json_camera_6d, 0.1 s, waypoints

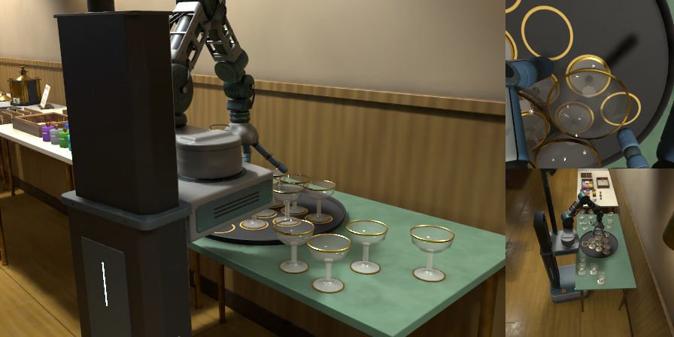R -34 17 1584, 2 97 26, 25 -25 93, 106, tips 0 -63 157, 130 0 132, 0 62 158, -130 0 132. Base. Camera 1227, -2 -97 -26
{"arm": {"position": [-0.034, 0.017, 1.584], "rotation": [-0.967, -0.050, 0.250, 0.254, -0.255, 0.933], "gripper": 0.106, "thumb": [0.000, -0.063, 0.157], "index": [0.130, 0.000, 0.132], "middle": [0.000, 0.062, 0.158], "ring": [-0.130, 0.000, 0.132]}, "base": [0.000, 0.000, 0.000]}

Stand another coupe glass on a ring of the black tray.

{"arm": {"position": [-0.034, 0.011, 1.581], "rotation": [-0.970, -0.043, 0.238, 0.241, -0.251, 0.937], "gripper": 0.106, "thumb": [0.000, -0.063, 0.157], "index": [0.130, 0.000, 0.132], "middle": [0.000, 0.063, 0.158], "ring": [-0.130, 0.000, 0.132]}, "base": [0.000, 0.000, 0.000]}
